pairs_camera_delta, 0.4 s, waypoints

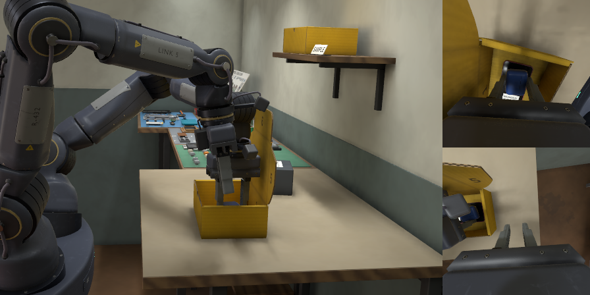R 10 71 1018, 14 97 21, 12 19 -97, 26. L 23 133 1189, -4 98 19, -96 2 -27, 43. Base. Camera 404, 3 -98 -19

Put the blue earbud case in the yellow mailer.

R: position x=+0 y=+0 z=+0 | L: position x=+0 y=+18 z=+3 rotation rx=+0.1 ry=+0.0 rz=+0.0 grip=+11
